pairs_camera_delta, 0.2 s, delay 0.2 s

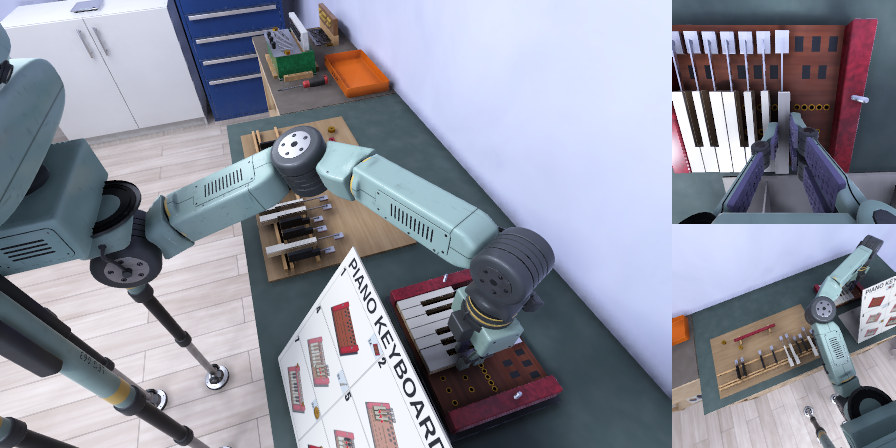R 218 214 584, 6 68 73, 28 69 -67, 13. Base. Camera 641, -4 -68 -73

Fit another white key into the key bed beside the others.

position x=-2 y=+1 z=+0 rotation rx=+0.5 ry=-0.1 rz=+0.1 grip=+15 | base forward=+0 left=+0 turn_left=+0.0
